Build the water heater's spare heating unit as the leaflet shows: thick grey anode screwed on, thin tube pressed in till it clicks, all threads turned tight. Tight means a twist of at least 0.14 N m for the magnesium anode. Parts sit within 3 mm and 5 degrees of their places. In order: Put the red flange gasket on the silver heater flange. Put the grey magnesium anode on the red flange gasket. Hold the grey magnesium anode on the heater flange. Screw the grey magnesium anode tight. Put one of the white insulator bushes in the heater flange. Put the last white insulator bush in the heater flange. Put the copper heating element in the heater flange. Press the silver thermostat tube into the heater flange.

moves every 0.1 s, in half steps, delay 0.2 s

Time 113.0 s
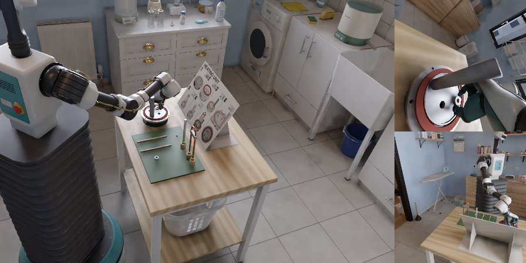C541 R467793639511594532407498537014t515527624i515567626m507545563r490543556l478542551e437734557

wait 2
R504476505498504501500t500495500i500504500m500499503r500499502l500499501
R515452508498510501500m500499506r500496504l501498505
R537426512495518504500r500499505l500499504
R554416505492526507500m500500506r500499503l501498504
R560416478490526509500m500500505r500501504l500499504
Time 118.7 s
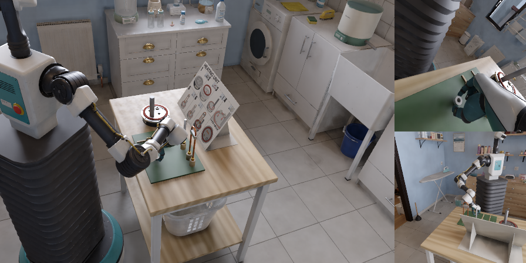C541 R474801550500600500420500560011t515528624i515564625m506543574r490540566l478539560e458728473

Rt501505499i501496498m500500499r500500499l501500499
Rt501509498i501491497m500500497r500500497l501500497
Rt501512497i501489497
Ri501490497m500500497r500500497l501500497
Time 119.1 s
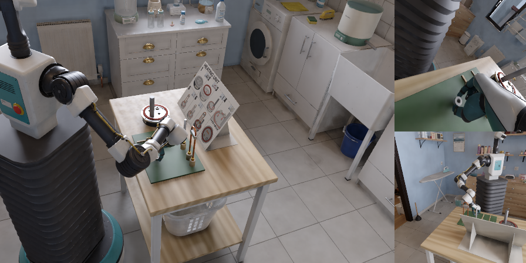C541 R474800550500600500420500560009t515529624i516562625m506544574r490540565l479539559e458728473

Rt501512497i502489497m500500497r500500497l501501497
Rm500500497
Rm500500497r500500497l500500498
Rm500500497l500500498
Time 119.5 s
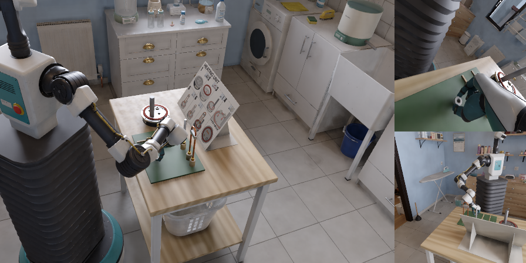C541 R474801550500600500420500560008t515530624i516562625m506544570r490540561l479540555e458728473

R499494502500502500500m500500497r500501497l500500498
R498478509500504500500
R497458520500508500500m500500497l500501499
R499440546500516500500m500500497r499501499l500501499
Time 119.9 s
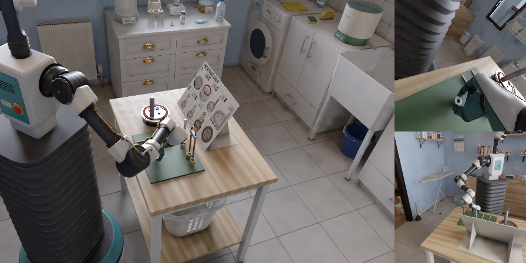C541 R474800551499600500421500561008t515530624i516562625m506544566r490541558l479540553e459727473

R500434571500526500500
R503434595500532500500
R505442603500530500500m500501499r500501499l500501499
R511454609500526500500
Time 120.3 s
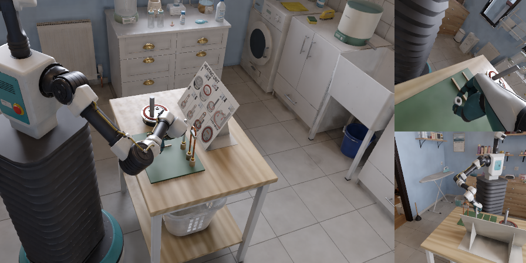C541 R474790560500600500428500570008t515530624i516562625m506544563r490542557l479541552e461727476

R516466614500520500500
R523482614499514498500
R525492614501508498500
R523498614501504498500
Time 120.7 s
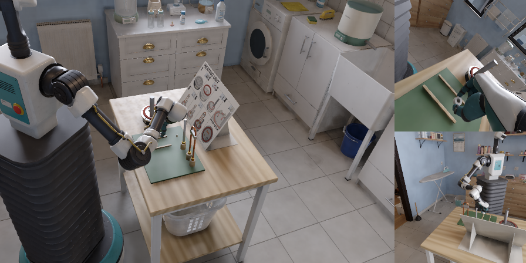C541 R477782580499600500440500580008t516530624i516562625m506545563r490542556l478542551e455740497

R519500617
R511502618499502498500
R502502616499504498500
R489502614
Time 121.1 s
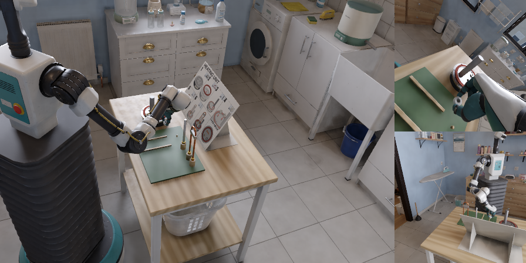C541 R482782602499600500443499582008t516530624i516562625m506545563r490542556l478542551e449743526

R476504605501500498500
R458510585501494498500
R445516562501492498500
R448524536501490498500
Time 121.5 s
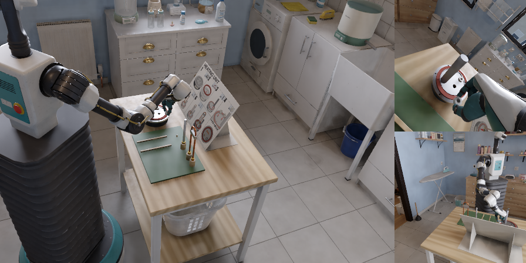C541 R480784623499600499444500583008t516530624i516562625m506545563r490542556l478542551e443737547

R459528518501492498500
R479520506
R490510501
hold
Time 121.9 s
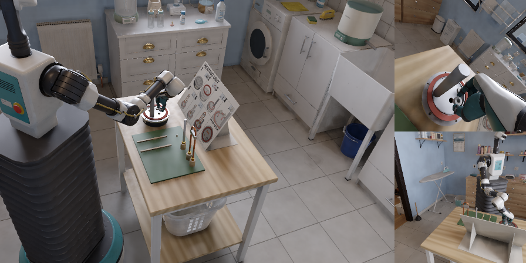C541 R471788630500600500439500579008t516530624i516562625m506545563r490542556l478542551e438737551

hold
R496498499
hold
hold
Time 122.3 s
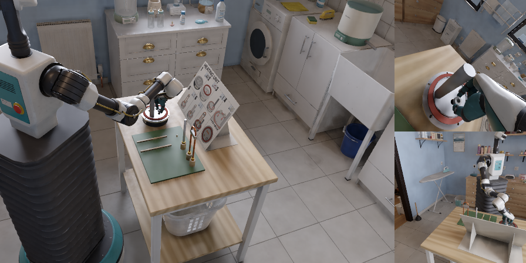C541 R471789630500600500439500579008t516530624i516562625m506545563r490542556l478542551e438737552

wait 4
R499496496
hold
R497496497
hold
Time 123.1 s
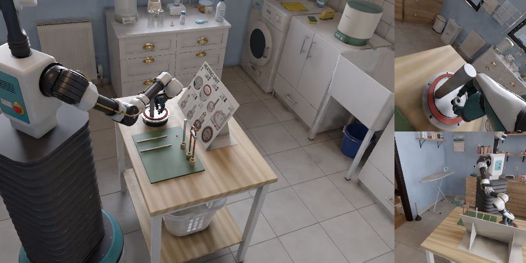C541 R471790629500600500439500579008t516530624i516562625m506545563r490542556l478542551e438737551

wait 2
R496498499
R496500499
R496504499
R496504499502500501500
R496504499
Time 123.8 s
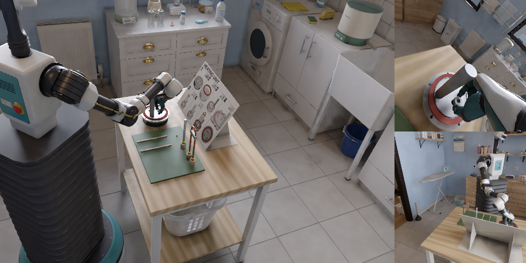C541 R470790629500600500439500579008t516530624i516562625m506545563r490542556l478542551e438738551

R496504499
R498504499
R498504499
R498504499
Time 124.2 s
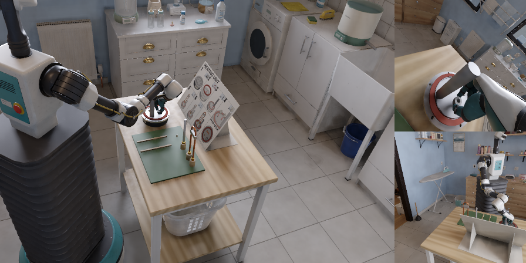C541 R470792629499600501439499579008t516530624i516562625m506545563r490542556l478542551e438738551

hold
R498500499
hold
hold
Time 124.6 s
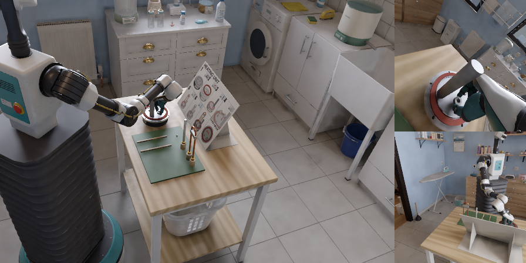C541 R470793629499600501439499579008t516530624i516562625m506545563r490542556l478542551e438738551

hold
Rt501506498i501494498
Rt500499500i500499500
Rt500498500i500502500
Rt500496500i500504500
hold
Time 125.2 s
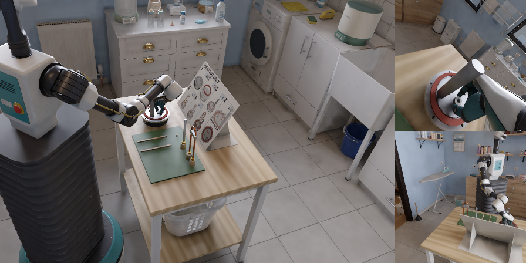C541 R470793629499600501439499579011t516528624i516563625m506545563r490542556l478542551e438738551

Ri500503500m500500501
Rm500499505r500498503l500499501
Ri499502500m500498507r500498506l501498505
Rt499500500m500498508r500498505l500498504
